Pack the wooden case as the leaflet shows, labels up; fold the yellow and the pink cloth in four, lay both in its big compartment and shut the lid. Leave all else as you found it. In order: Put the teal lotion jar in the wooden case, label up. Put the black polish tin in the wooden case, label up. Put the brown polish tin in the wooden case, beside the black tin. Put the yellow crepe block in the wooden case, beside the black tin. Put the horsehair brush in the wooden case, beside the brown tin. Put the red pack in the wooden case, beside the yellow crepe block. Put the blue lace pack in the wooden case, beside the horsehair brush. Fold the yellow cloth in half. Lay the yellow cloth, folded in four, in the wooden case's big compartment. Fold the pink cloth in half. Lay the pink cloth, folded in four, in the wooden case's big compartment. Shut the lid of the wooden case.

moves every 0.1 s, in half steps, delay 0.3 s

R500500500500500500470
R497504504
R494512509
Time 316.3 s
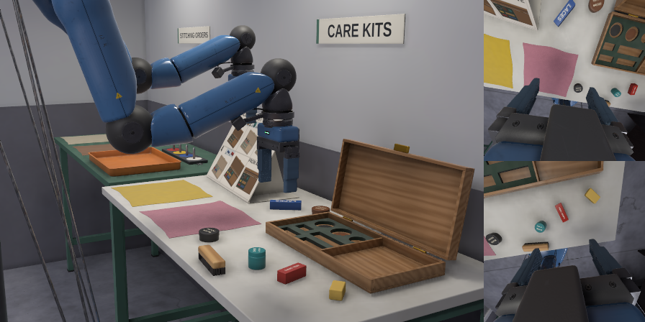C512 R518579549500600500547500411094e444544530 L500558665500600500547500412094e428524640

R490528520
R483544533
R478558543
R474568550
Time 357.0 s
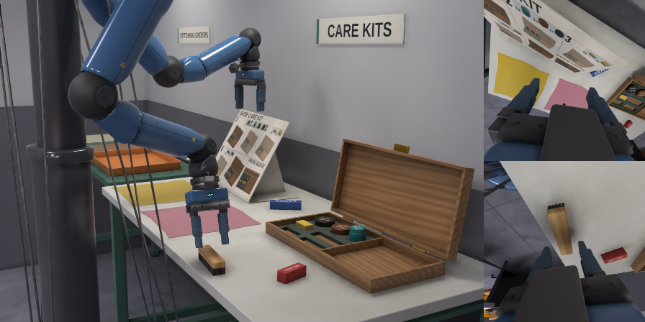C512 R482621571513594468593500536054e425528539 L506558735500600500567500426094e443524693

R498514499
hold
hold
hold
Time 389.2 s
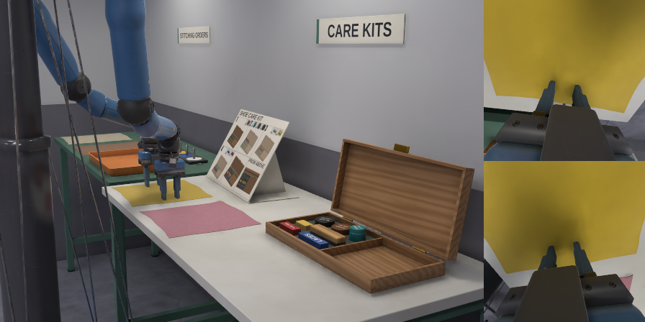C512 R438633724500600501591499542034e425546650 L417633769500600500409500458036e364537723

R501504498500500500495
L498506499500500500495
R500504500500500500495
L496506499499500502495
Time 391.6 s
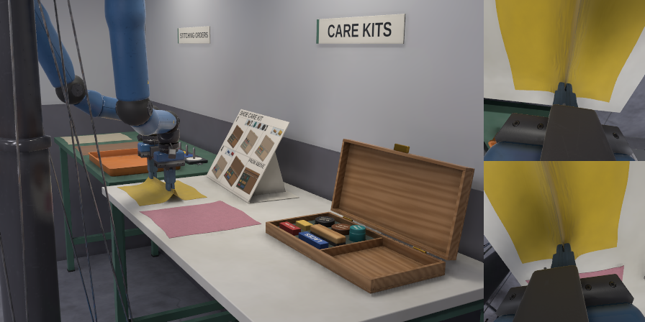C512 R438625724501600501591499542002e425547647 L417625769500600500409500458002e360539720

hold
hold
hold
R503488500 L503488503
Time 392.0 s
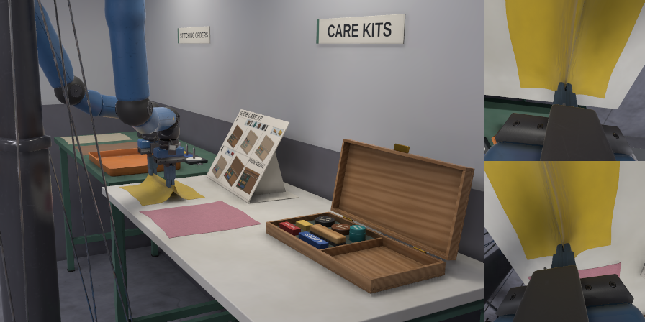C512 R438622724501600501591499542002e425547646 L417622769500600499409500458002e359540719

R506472502 L507474504
R513454506 L513452506
R522436508499500502500 L519436508
R529428512 L528430513
R532430515 L534430516
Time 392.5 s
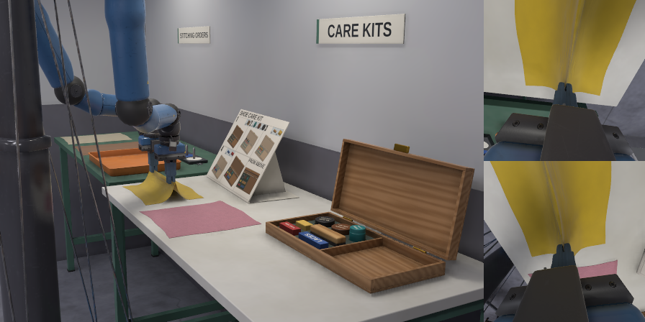C512 R439618724501600501591499542002e425547646 L418619769500600499409500458002e359540719

R535432517 L537430516
R534438516 L534436516
R515464507501500498500 L515464507
R494492498 L493492496501500498500
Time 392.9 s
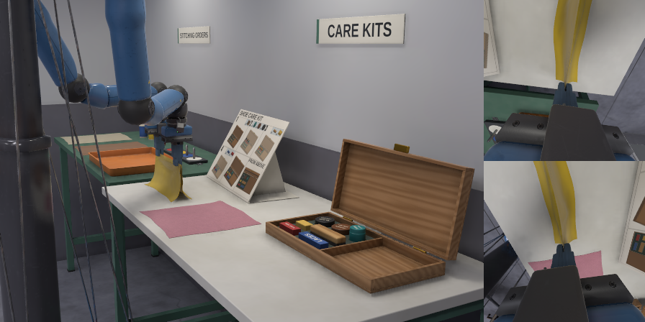C512 R446603727500600501591500542002e426547648 L424603772500600500409500458002e363538721

R476522488500500497500 L475522489503500497500
R465542483501500496500 L466542484503500497500
R460548482502500494500 L460550482503500497500
R463548482 L460548482502500494500
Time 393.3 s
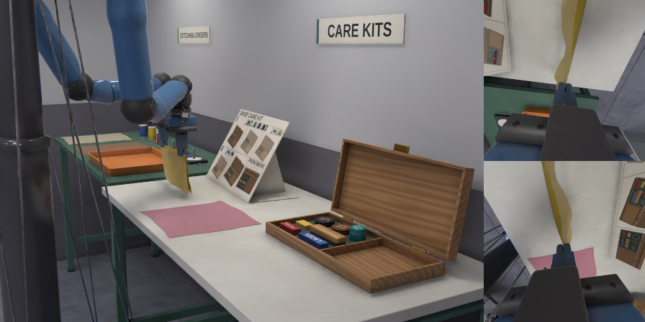C512 R448597728501600501591499542002e427546651 L426597773501600500409501458002e365537722

R463548482503500497500 L462546483502500494500
R462544483504500495500 L463546484502500494500
R460542482502500494500 L463544482504500495500
R460540482502500494500 L460540482504500495500
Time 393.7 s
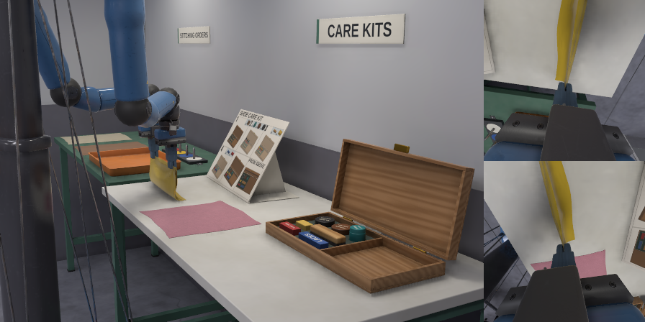C512 R439608724504600502591495542002e425547645 L418608769504600502409504458002e357541717

R462540480504500495500 L460538482502500494500
R462536480504500495500 L460538482502500494500
R460534482501500496500 L460536482502500494500
R460534482501500496500 L460534482502500494500
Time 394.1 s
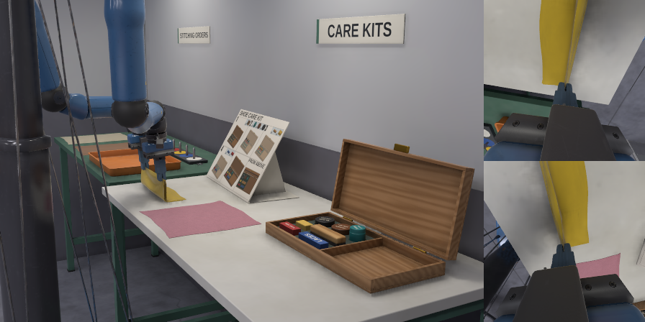C512 R431617720509600504590490542002e423547639 L409617766508600504410509458002e348545710

R460530482502500494500 L459530480504500495500
R459528480 L459528480503500497500
R457524479503500497500 L458524482501500496500
R457520479 L459520480
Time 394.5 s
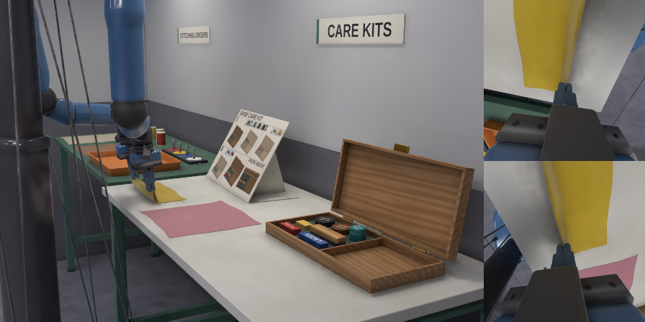C512 R422625716513599506590486542002e423547636 L400625761512599505410513458002e341546704

R465516483501500498500 L465514483501500498500
R475510489 L474510488
R487504494 L487506494
hold
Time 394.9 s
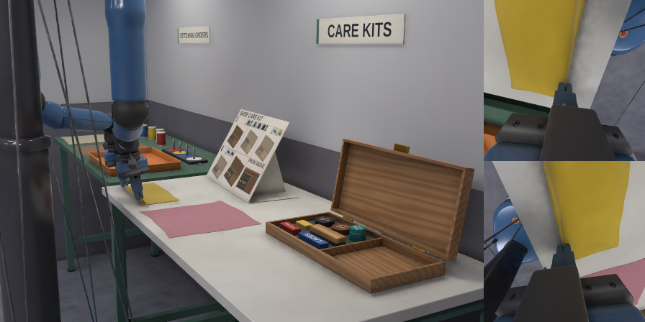C512 R413630712515599508589483542002e424547634 L391630757514599506410516459002e334547697

L500500500
hold
hold
hold
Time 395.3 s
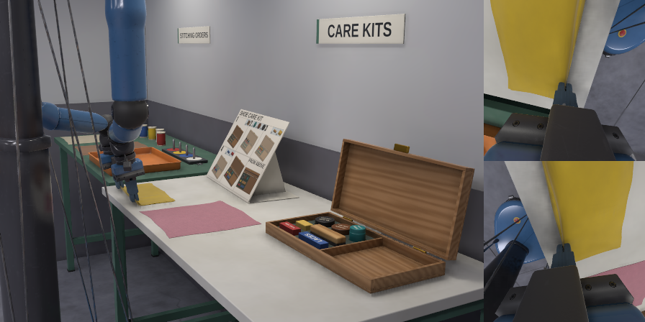C512 R410631710515598508589483542002e424547634 L389631756515599507410516459002e332547694

hold
L497500500
hold
hold
hold
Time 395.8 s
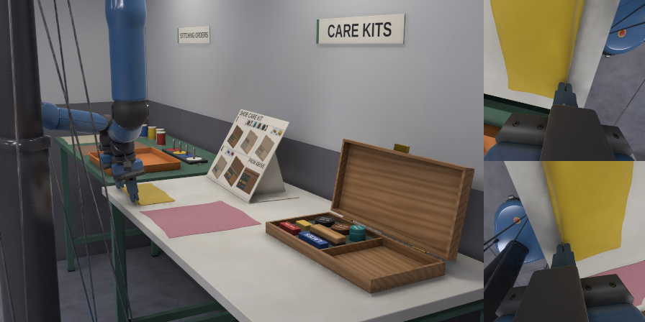C512 R410631710515599508589483542002e424547634 L389631756515599507410516459002e331547694

R500500500500500500528 L500498500501500498528
hold
L500500500500500500500
hold
hold
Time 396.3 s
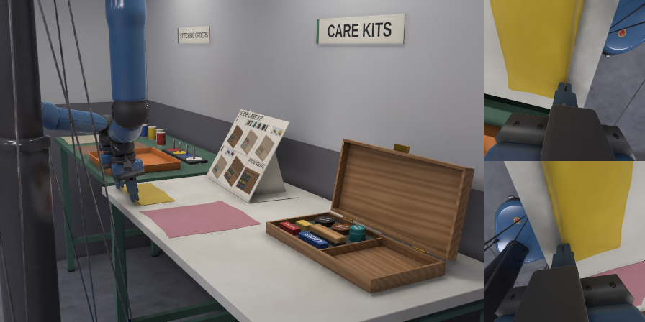C512 R410631711515599508589483542002e424547634 L389631756515599507410517459002e331547694

hold
hold
hold
R498492499 L497496500
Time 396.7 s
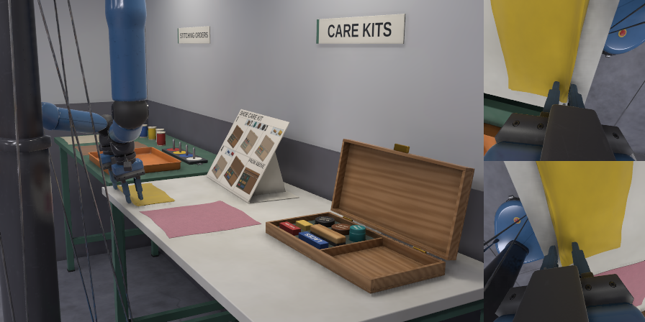C512 R410631711515599508589483542030e424547634 L389631756515599507410517459028e331547694

R493482496 L494488498
R488468495 L491474495
R484454494500504500500 L485460493
R487456494499514502500 L477460496
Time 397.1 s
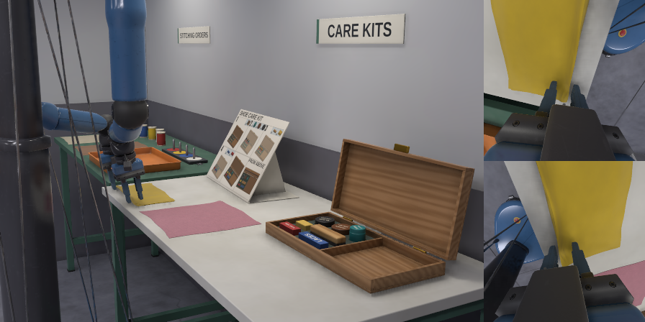C512 R410631711515599508589483542030e424547634 L388631756515599507410517459030e331547694

R493472502499524504500 L467474501498500499500
R498486509498532506500 L468486504
R504492511498536506500 L475496502
R505496512499536504500 L487500500
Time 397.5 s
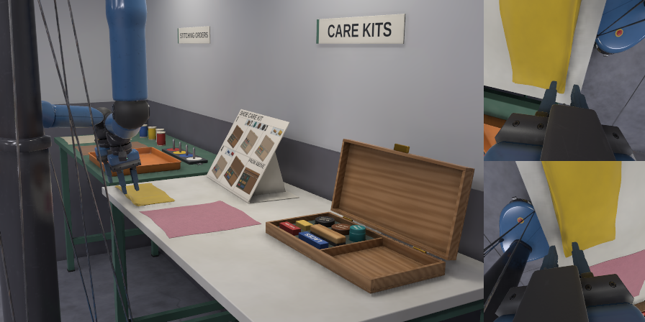C512 R407622709515599507591483537030e425547632 L385624755515599507410517459030e328547690

R504498514500534506500
R505498512500534506500
R507498514500536506500
R505500515500536506500
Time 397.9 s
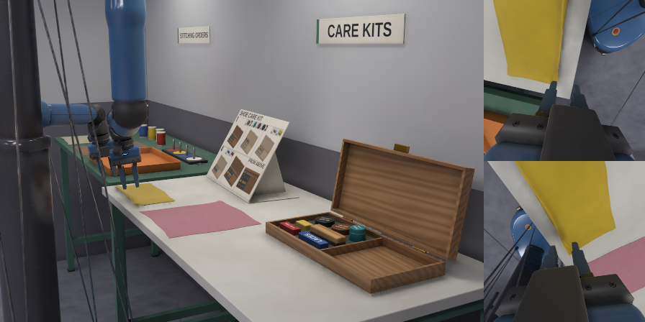C512 R408620712512599502598487513030e424547635 L379622755516599506411517459030e327547687

R506500518500534506500
R506498521502534504500
R506498524502536504500
R505496528502534504500
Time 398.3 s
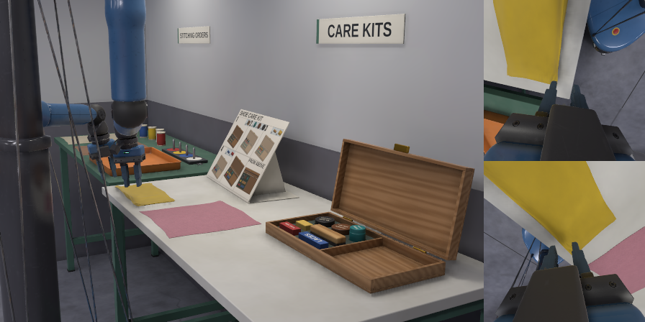C512 R409620715508600500599492485030e423547638 L380622755516599506411517459030e327547687

R507492535502534504500
R506490539500536503500
R506488545500536503500
R506486545500534503500
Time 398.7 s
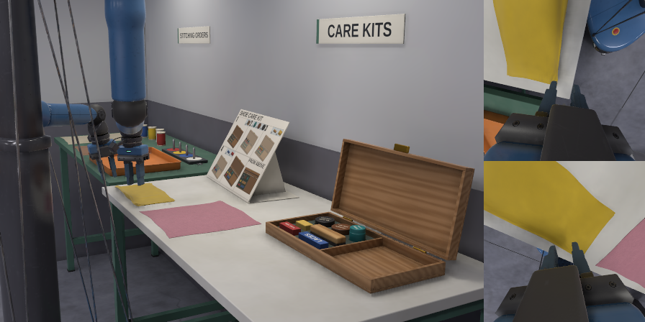C512 R410619720504600499591496460030e422547643 L380622755516599506411517459030e327547687

R506486539500534500500
R507488532500536500500
R505492528502536501500
R505496525502534501500
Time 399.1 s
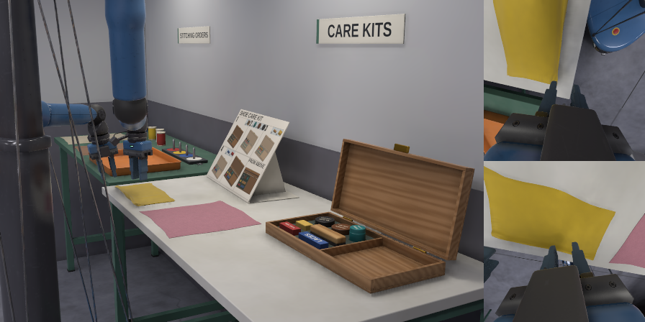C512 R412617730502600499577498437030e421546652 L380622755516599506411517459030e327547687

R505500522503534500500
R504508520503528500500
R504516514502520501500
R502516507500512500500
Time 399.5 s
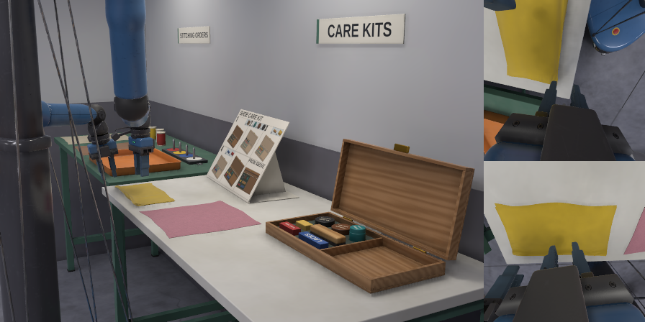C512 R413615736501600499557498418030e421545658 L380622755516599506411517459030e327547687

R500508503
R499502502
hold
hold
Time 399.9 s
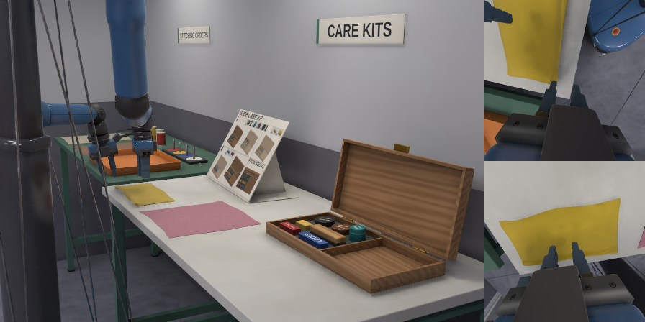C512 R414618739501600499543499410030e421544662 L380622755516599506411517459030e327547687

R498510499502500501521
R498522499502498501500
R497532500
R496536502500498500500
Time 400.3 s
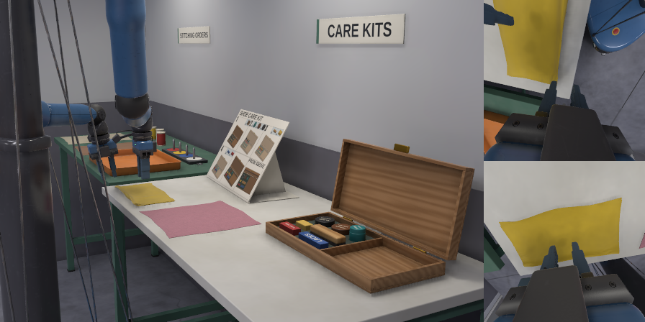C512 R413619740501600500543500410030e421544662 L380622755516599506411517459030e327547687

R497536500
R498532499
R500526500502500501500
R500522500
